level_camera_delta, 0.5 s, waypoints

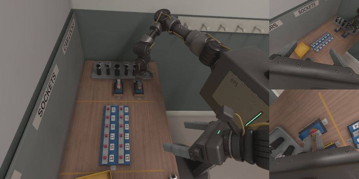R 98 847 779, 0 100 0, -32 0 -95, 13. L 155 420 199, -66 62 41, 68 26 69, 110. Base. Camera 935, 6 76 65, 100 -7 0

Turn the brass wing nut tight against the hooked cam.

R500501500500502500526 L500500500 B500500500
